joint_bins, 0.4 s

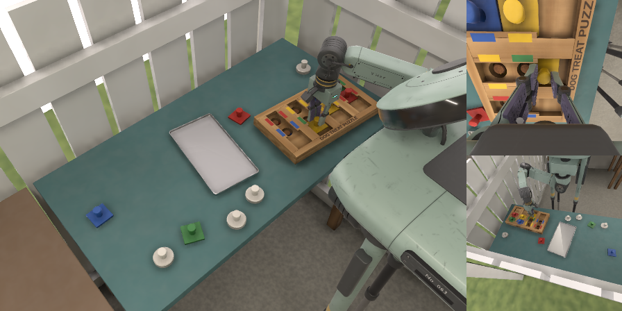R joints 97 103 -71 125 -69 98 -57, 537 -190 67, 0 0 -100, -100 2 0, 21. Torso joints 568. Base. Camera -24 569 996, 50 -38 -78, -61 -80 0

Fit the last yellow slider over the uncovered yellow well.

89 132 112 86 118 126 122 33 128 128 128 128
